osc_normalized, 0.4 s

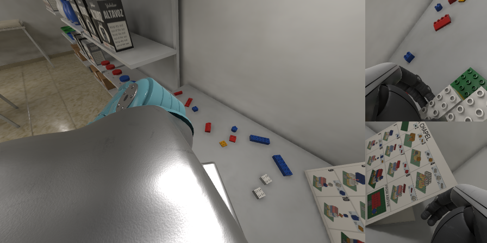R 469 -300 238, 0 0 -100, 96 29 0, 51, tips 15 14 124, 21 80 125, 4 79 125. L 47 616 52, 0 1 -100, -99 -13 0, 26, tips 15 -26 124, 25 -66 125, 7 -67 125. Base. Head 78 49. Camera 91 76 583, 14 65 -75, 98 -21 0

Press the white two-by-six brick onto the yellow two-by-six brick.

[0.000, 0.000, 0.000, 0.000, 0.000, 0.000, -0.07, 0.000, 0.000, 0.000, 0.000, 0.000, 0.000, 0.000, 0.000, 0.000, 0.003, 0.013, -0.002, 0.000, 0.000, 0.000, 0.78, 0.000, 0.000, 0.000, 0.000, 0.000, 0.000, 0.000, 0.000, 0.000, 0.000, 0.000, 0.000, 0.000, 0.000]
